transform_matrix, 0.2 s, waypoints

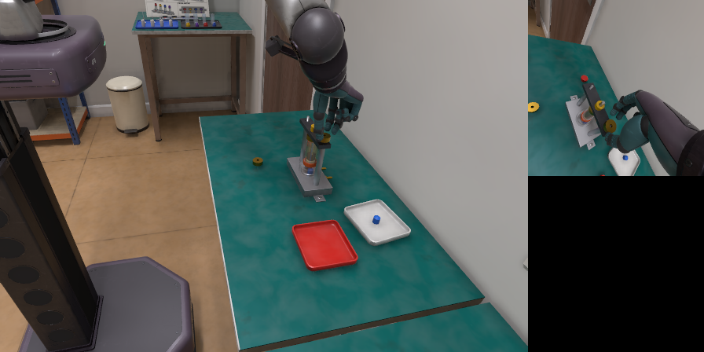R 590 -116 161, 0 0 -100, 80 60 0, 33, tips 15 23 124, 24 71 125, 7 70 125, -10 40 66, -22 39 59. Base. Camera 306 -677 485, 21 78 -59, 97 -23 5
matrix: -0.602 0.799 -0.001 0.590 0.799 0.602 0.001 -0.116 0.001 -0.001 -1.000 0.161; gripper: 0.033; thumb: 0.015 0.023 0.124; index: 0.024 0.071 0.125; middle: 0.007 0.070 0.125; ring: -0.010 0.040 0.066; little: -0.022 0.039 0.059
base: 0.000 0.000 0.000

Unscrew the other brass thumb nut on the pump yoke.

matrix: 0.031 1.000 -0.002 0.588 1.000 -0.031 0.001 -0.117 0.001 -0.002 -1.000 0.161; thumb: 0.014 0.022 0.124; index: 0.024 0.071 0.126; middle: 0.006 0.070 0.125; ring: -0.010 0.041 0.065; little: -0.021 0.039 0.059
